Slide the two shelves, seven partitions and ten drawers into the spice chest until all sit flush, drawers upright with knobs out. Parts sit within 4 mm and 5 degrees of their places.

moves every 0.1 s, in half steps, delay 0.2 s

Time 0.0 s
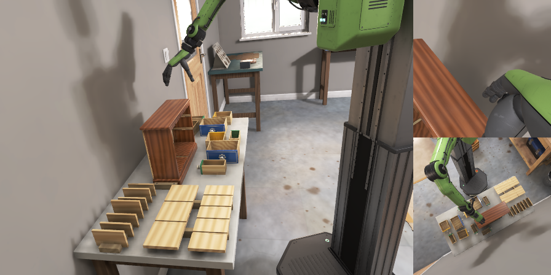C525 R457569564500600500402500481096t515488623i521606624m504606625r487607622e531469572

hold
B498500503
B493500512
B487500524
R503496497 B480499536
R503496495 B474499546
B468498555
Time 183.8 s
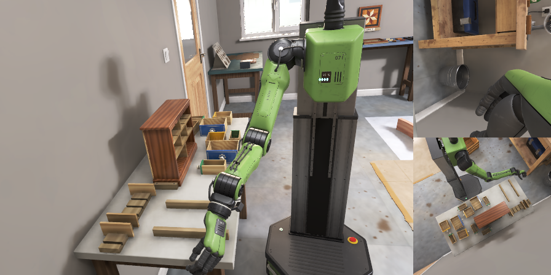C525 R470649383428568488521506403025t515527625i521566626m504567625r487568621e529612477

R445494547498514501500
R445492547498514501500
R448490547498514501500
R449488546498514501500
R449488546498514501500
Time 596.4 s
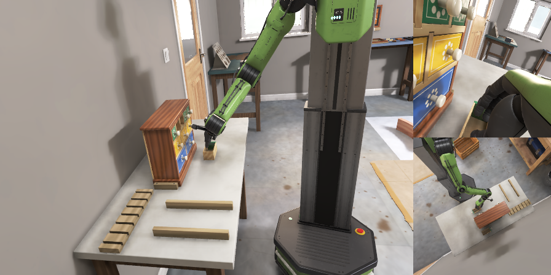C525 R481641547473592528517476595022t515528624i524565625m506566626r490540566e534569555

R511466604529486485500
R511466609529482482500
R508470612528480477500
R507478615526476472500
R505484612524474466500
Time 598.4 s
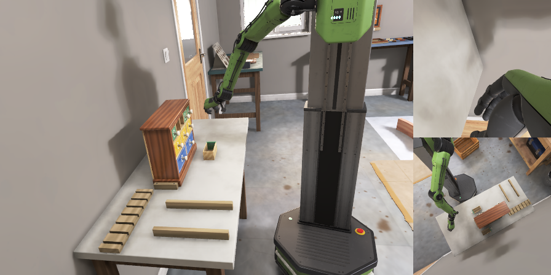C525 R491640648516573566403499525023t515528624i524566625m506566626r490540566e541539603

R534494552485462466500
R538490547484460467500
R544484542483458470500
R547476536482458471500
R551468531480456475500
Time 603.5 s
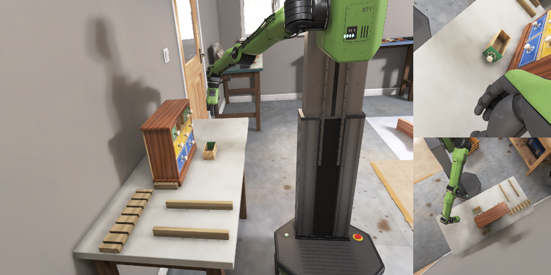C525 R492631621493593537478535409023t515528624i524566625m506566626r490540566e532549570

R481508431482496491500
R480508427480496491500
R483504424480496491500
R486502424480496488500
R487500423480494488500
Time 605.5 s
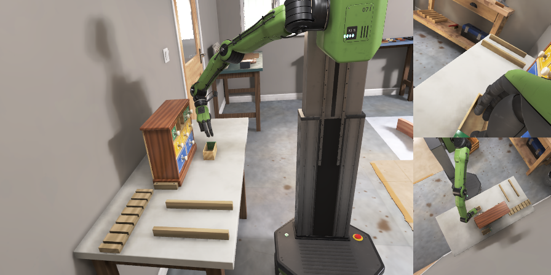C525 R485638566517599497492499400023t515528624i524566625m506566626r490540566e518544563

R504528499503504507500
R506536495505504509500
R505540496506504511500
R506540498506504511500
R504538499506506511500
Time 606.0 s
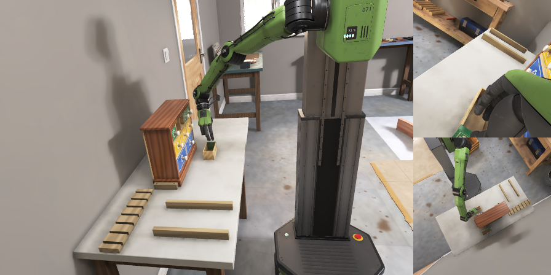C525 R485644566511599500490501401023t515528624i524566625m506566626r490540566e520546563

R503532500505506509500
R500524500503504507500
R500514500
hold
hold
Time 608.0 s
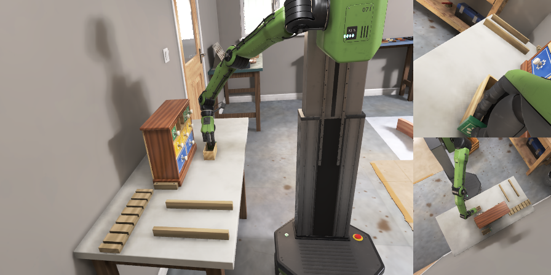C525 R486653566503600504486504401004t515533624i523551624m506551624r490540564e523550563

Rt502520493
Rr500500497
Rr500501497
Rt504521492
hold
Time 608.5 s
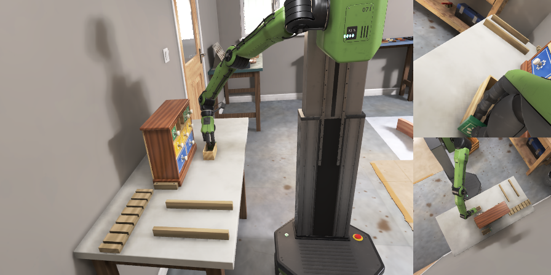C525 R486653565503600503486504401003t515533623i523551624m503550624r490540560e523550563

hold
hold
hold
Rt502521493
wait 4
R500496500
R500484500e502486499
R500468500e502470499
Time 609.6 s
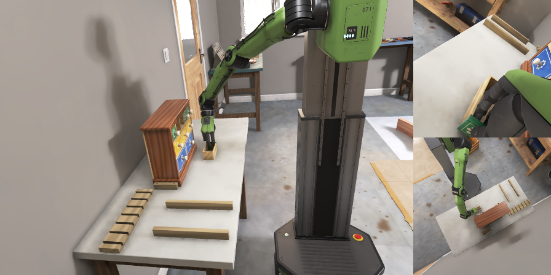C525 R486653565503600504486504401003t515533624i523551624m503550624r490541558e523550563

R502454499e500456500
R503444500e497450500
R502444499e497450500
R502450499e498454501
R502454499e500456500
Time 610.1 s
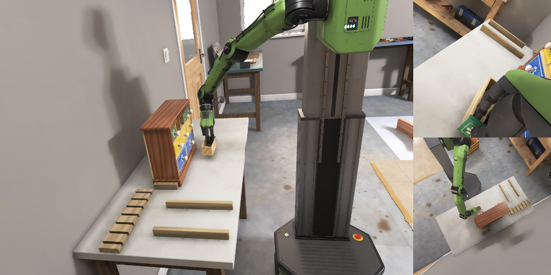C525 R485644566504600503486504401003t515533624i523551624m503550624r490541558e523541563

R502456499e500458500
R503462497e504462499
R503476497e504474499
hold
hold
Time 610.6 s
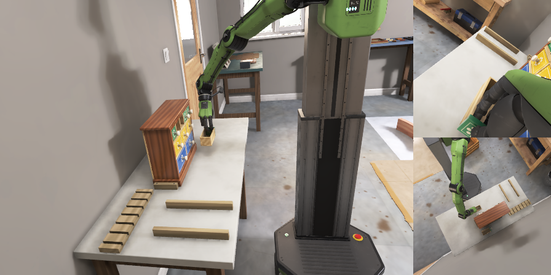C525 R485632566504600504486504401003t515533624i523551624m503550624r490541558e523529563

R498500501
hold
hold
R501502502
R500514500e502516499
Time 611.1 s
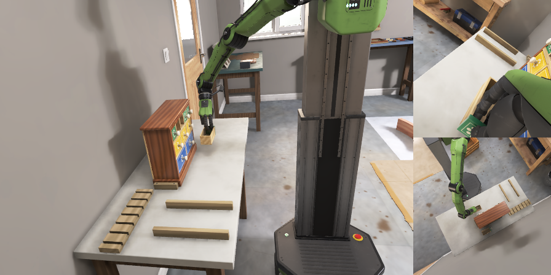C525 R486631565503600504486504401003t515533624i523551624m503550624r490541558e523528563

R500526500e500528500
R498530501e500532500
R498520501e500522500
hold
hold
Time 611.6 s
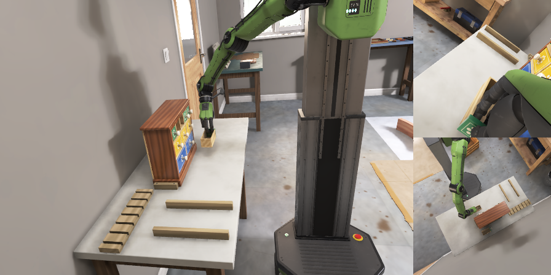C525 R486636566503600504486504401003t515533624i523551624m503550624r490541558e523533563

hold
hold
hold
B500500497
B498500490
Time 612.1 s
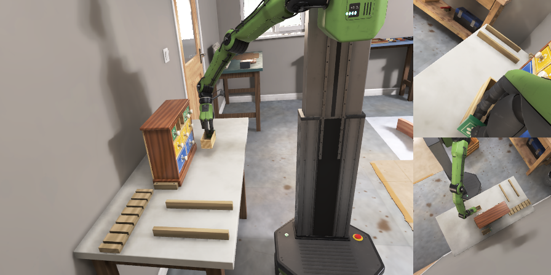C525 R486636566503600504486504401003t515533624i523551624m503550624r490541558e523534563

B496500478
B495500466
R502498506 B493500454
B491500445
B490501437
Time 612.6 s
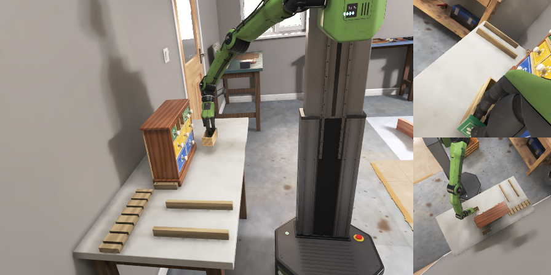C525 R489636574504600504480504402003t515533624i523551624m503550624r490541558e526534570

R501500502 B489501431
B488501425
B488501422
B487501419
B487501419
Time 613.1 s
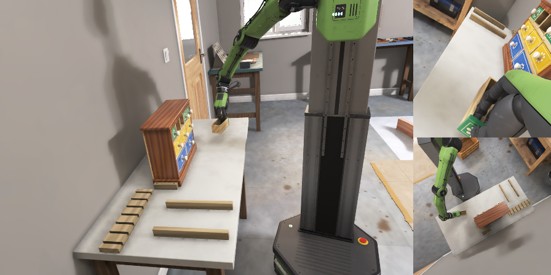C525 R507636608504600503458504409003t515533624i523551624m503550624r490541558e543534595

B487501421
B488501425
B489501430
B490501437
B491501446
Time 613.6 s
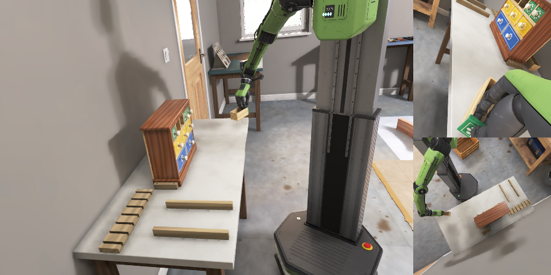C525 R540636643505600501433504425003t515533624i523551624m503550624r490541558e570534619

B492501456
B494500466
B496500478
R497498497 B498500490
R495498497
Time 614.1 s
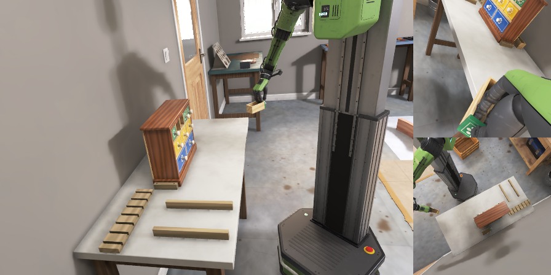C525 R567636659505600500420504440003t515533624i523551624m503550624r490541558e592534631

hold
hold
hold
R486506486
R469516471
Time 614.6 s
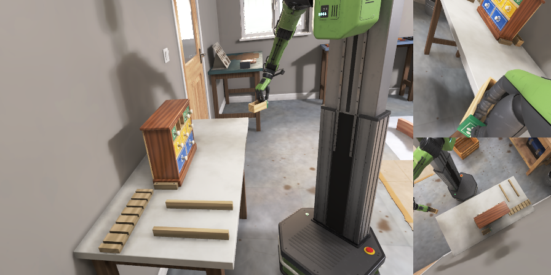C525 R569636660505600500419504441003t515533624i523551624m503550624r490541558e594534632

R456522458499502498500
R450522450
R449522446498502501500
R452520444498502501500
R454518442498504501500
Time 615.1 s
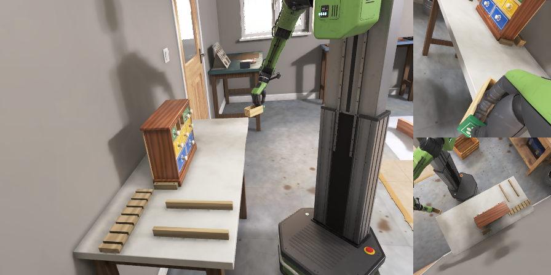C525 R561641652506600499419504442003t515533624i523551624m503550624r490541558e592532632

R455516441
R455512441498502501500
R457510440498504501500
R460508440
R463506438500504503500
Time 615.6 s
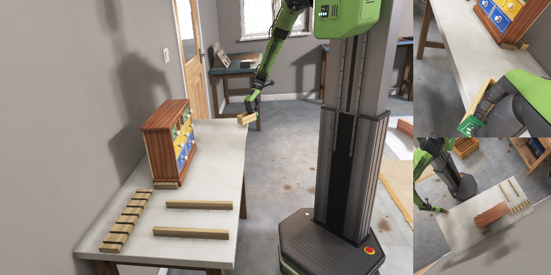C525 R548645637505600498418503444003t516533624i523551624m503550624r490541558e588533632

R464502439
R463500438500504503500
R464498436500504503500
R467496437500504503500
R467492437500506503500
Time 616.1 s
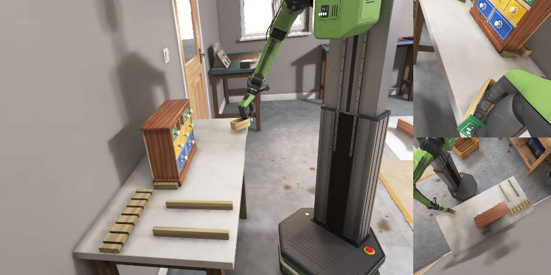C525 R538647622504600498416502446003t516533624i523551624m503550624r490541558e586533632

R467490437500506503500
R469486435500506503500
R470484437500506503500
R470482437500506503500
R470480437501508504500
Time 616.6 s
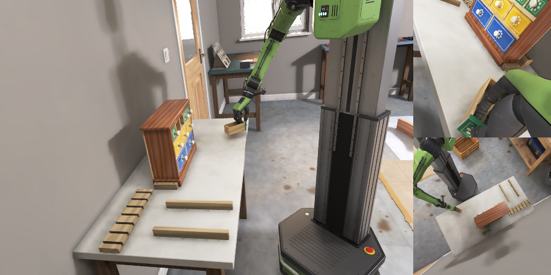C525 R528644603502600498413501451003t516533624i523551625m503550624r490541558e584535631

R471478439501508504500
R472476440500508503500
R473474444500508503500
R473474444501508504500
R473472444501510504500
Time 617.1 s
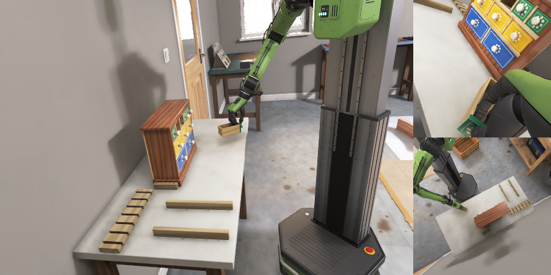C525 R520639586499600498410499457003t516533624i523551625m503550624r490541558e582538629

R475468446501510504500
R475466446501510504500
R473464447501512504500
R474462449500514503500
R476460450500514503500
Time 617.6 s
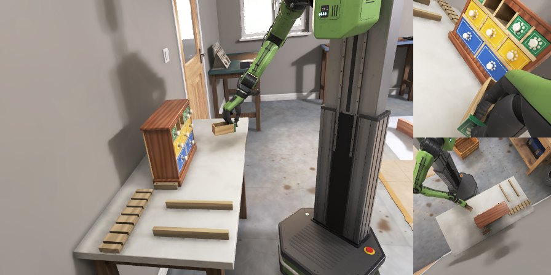C525 R513631572496600500406496465003t516533624i523551625m503550624r490541558e580543626

R475460453500514503500
R474458452500516503500
R474456452500516503500
R475456453500516500500
R477458452499518498500
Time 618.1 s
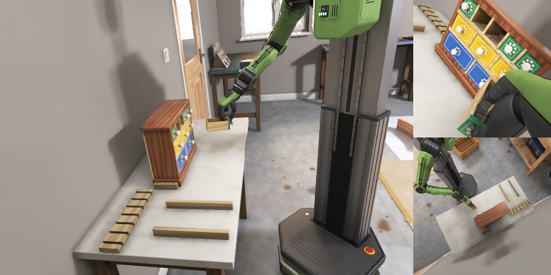C525 R506620559493600500403493479003t516533624i523551625m503550624r490541558e579551619

R478458451497518497500
R479458448499518496500
R480462447497516493500
R485464443495514491500
R488466443494512489500
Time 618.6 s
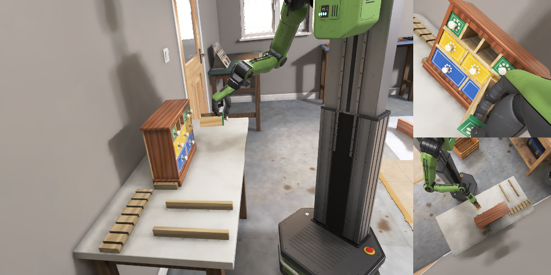C525 R500609546495600500400495495003t516533624i523551625m503550624r490541558e575564604

R489470442494510489500
R488474443496508488500
R478484453497506490500
R468496469
R466506486
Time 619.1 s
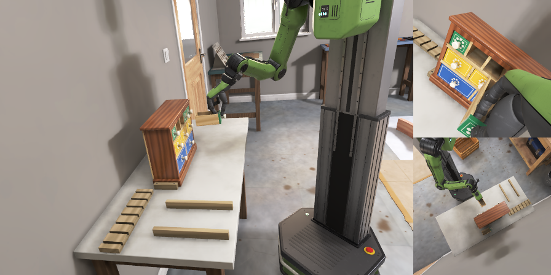C525 R496600530505600495400505506003t516533624i523551625m503550624r490541558e568573582

R470508498501502502500
R484506503
hold
hold
hold
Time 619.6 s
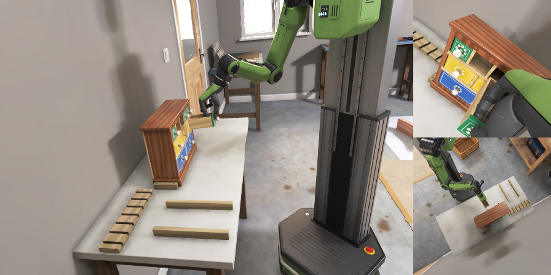C525 R489601526507600495401507508003t516533624i523551625m503550624r490541558e563573575

hold
R498498501
R500498503
hold
hold
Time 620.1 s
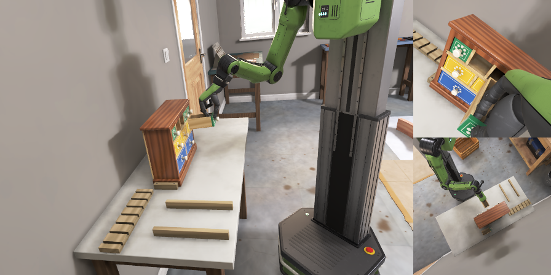C525 R489601526507600495401507508003t516533624i523551625m503550624r490541558e563573575

hold
R491500502
R483500504500500503500
R480500503501500504500
R480500503
R480498503500502503500
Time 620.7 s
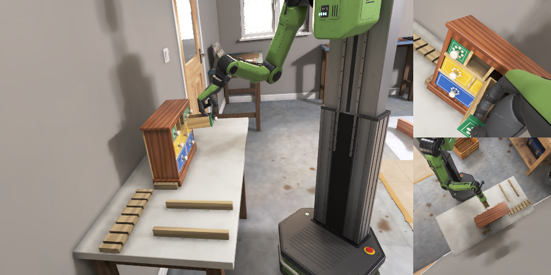C525 R487601527505600495401506508003t516533624i523551625m503550624r490541558e562573576

R483498504500502503500
R490500503500500503500
hold
hold
R500498500
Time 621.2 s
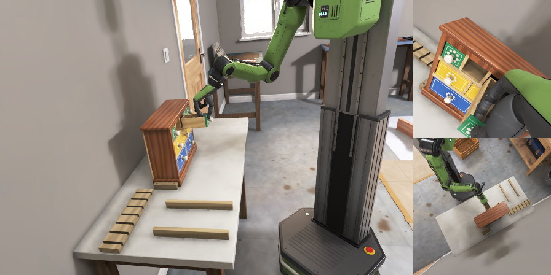C525 R482602528503600496400503509003t516533624i523551625m503550624r490541558e559572576

hold
R496500501
R491500502501500502500
R488498502
R488496502
R490498500
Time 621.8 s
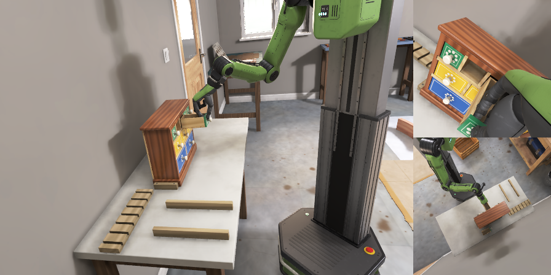C525 R481602528503600496400503509003t516533624i523551625m503550624r490541558e559572576

R490500500500500503500
R490502503
R491502505500500503500
R490502503
R490502503500498503500
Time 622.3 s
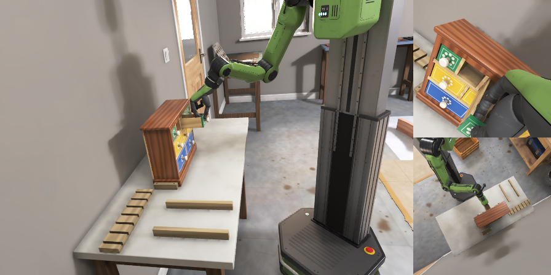C525 R478602529501600496400501509003t516533624i523551625m503550624r490541558e557571576

R490502503501498504500
R491502502
hold
hold
R498500501
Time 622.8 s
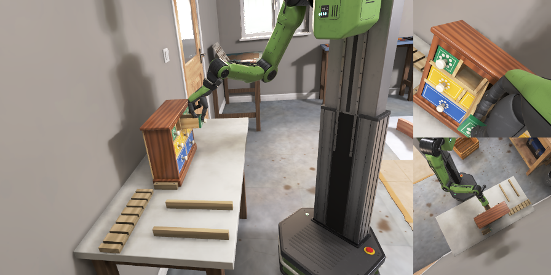C525 R475602529499600496400499508003t516533624i523551625m503550624r490541558e556571576

R488500502500502500500
R480498501502506499500
R478500502
R481500502
R490500503
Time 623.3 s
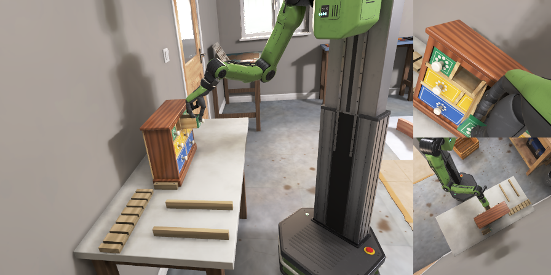C525 R473602529500600497401500511003t516533624i523551624m503550624r490541558e555570575

hold
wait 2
Rt502516495i498492497m501492496
Rt501505499i499497499m500497499
Rt500499500i500501500m500501500
Rt500498500i500502500m500502500
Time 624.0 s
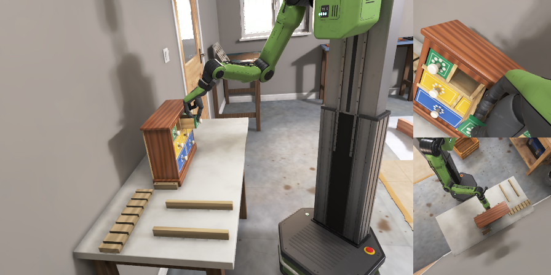C525 R471603530499600497401500511003t515533624i523551625m503550624r490541558e553569574

Rt500497500i500504500m500504500
R500496500t500496500i500505500m499504500
R500480500t500496500i501509501m501510501r500499504
R506466498501502502500t500499500i501508501m502509501r500499506
R526472494500500500500t500502500
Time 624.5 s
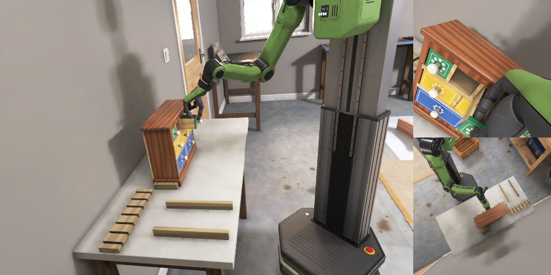C525 R471602530499600497401500511011t515529624i523555625m502554625r490541558e553569574

R551488493497498497500m502503500r500500504
R565496491496498495500i500501500m502502500r500500503
R568498489495498497500m502501500
R567500487493496495500
R562508488495496494500
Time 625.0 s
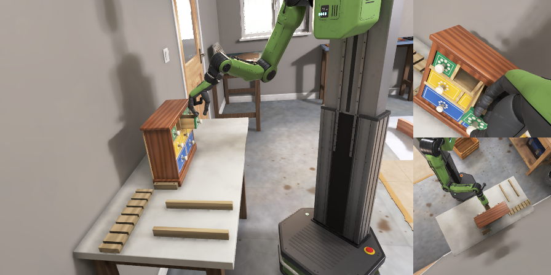C525 R480597528500600496401501510019t515529624i524563626m505563625r490540565e557571576

R545528489495496494500
R528550490495496494500
R519556492496496495500
R516550495497496497500
R513540497497498497500
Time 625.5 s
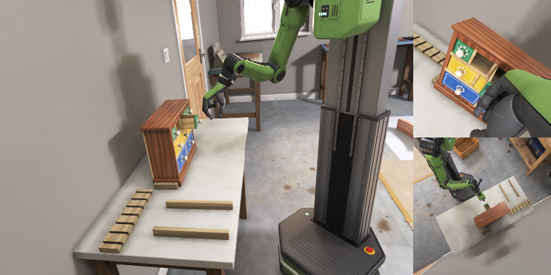C525 R494602526505599491400506507019t515529624i524563626m506564625r490540566e568574578

R509528498499498498500
R494514499
R480506501501502502500
R471502503
R471500505503502503500
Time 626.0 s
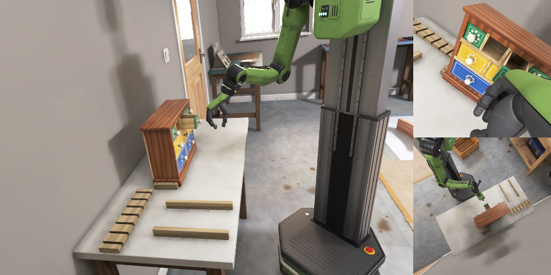C525 R496612525507599489400508504019t515530624i524563626m506564625r490540566e572575578

R473500504
R473500504503502503500
R473500504
R473502504501502502500
R470500504501502502500
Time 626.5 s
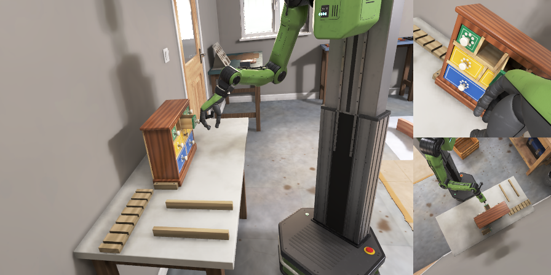C525 R488612526505599491400506506019t515530624i524563626m506563625r490540566e567574577

R473500504503502503500
R473500504
R473500504
R475500504503502500500
R480500503
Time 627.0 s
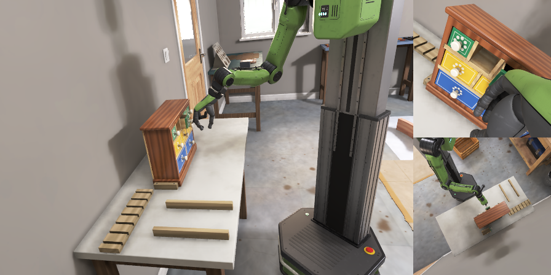C525 R481612527503600492400504508019t515530624i524563626m506563625r490540566e562573575

R487500503501500502500
hold
hold
hold
hold
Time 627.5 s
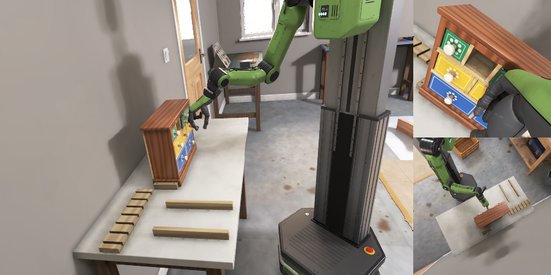C525 R476613528502600494400503509019t515530624i524563626m506563625r490540566e559572574

R497500500
hold
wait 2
R497498500
R496498501
R497500500
